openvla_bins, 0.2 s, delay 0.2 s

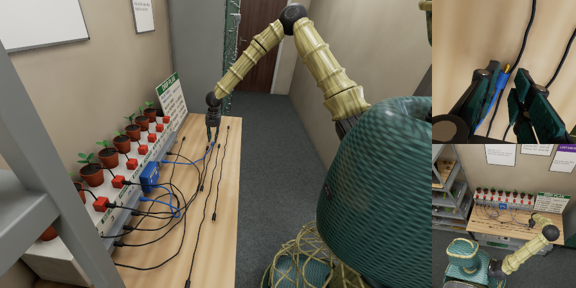R -18 -38 1147, -3 83 55, 99 10 -10, 23. Base. Camera 652, 3 -83 -55

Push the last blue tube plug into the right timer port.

128 134 131 128 128 128 53 128 128 128
